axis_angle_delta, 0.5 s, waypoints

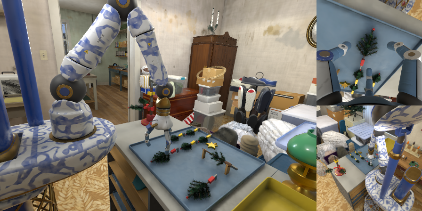R 382 -135 82, 0 0 -100, 20 98 0, 95, tips 0 -56 147, 48 28 147, -48 27 146. Base. Camera 1 -619 456, 56 77 -29, 81 -58 5

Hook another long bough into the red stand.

position: 0.3 -0.1 -5.9; rotation: -0.99 -0.01 -0.12 0.1; gripper: 9.5; thumb: 0.0 0.0 0.0; index: 0.0 0.0 0.0; middle: 0.0 0.0 0.0
base: 0.0 0.0 0.0
